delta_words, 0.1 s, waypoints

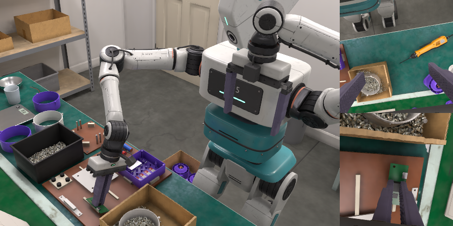R -217 882 817, -25 93 -26, -66 -36 -66, 13. L 216 480 729, 0 100 0, 72 0 -69, 128. Base. Camera 928, 1 54 84, 100 -3 0

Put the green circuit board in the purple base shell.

R right 7 up 38 away 15 tipnear 1 cw 8 tipright 2 close 13 L right 0 B500500501
